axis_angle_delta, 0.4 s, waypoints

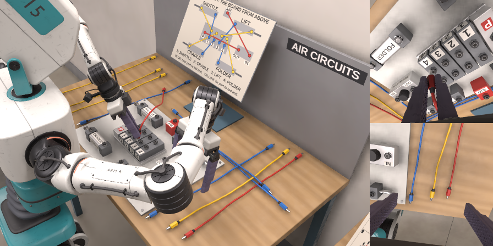R 383 -326 179, -21 -1 -98, 6 -100 0, 128. L 377 -15 126, 29 -26 -92, 50 86 -9, 14. Base. Camera -70 -924 1000, 45 62 -64, 81 -59 0

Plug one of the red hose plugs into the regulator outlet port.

right position: 0.0 0.0 0.0; rotation: 0.94 -0.29 -0.18 0.1
left position: 2.6 -7.9 0.6; rotation: -0.30 -0.90 -0.31 16.7; gripper: 0.0
